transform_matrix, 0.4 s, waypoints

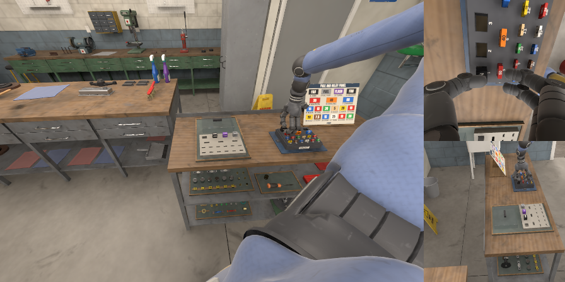R 436 -849 78, -6 3 -100, -84 54 7, 31, tips 0 -26 155, 15 27 160, -15 27 160. Base. Head -37 40. Camera 119 -59 611, 61 -46 -65, -61 -80 0
matrix: -0.540 -0.839 -0.063 0.436 -0.842 0.539 0.030 -0.849 0.009 0.069 -0.998 0.078; gripper: 0.031; thumb: 0.000 -0.026 0.155; index: 0.015 0.027 0.160; middle: -0.015 0.027 0.160
base: 0.000 0.000 0.000
head: -0.650 0.700

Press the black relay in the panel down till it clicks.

matrix: -0.537 -0.842 -0.057 0.434 -0.844 0.536 0.036 -0.848 0.000 0.068 -0.998 0.060; gripper: 0.036; thumb: 0.000 -0.032 0.162; index: 0.015 0.028 0.160
base: 0.000 0.000 -0.001
head: -0.648 0.701
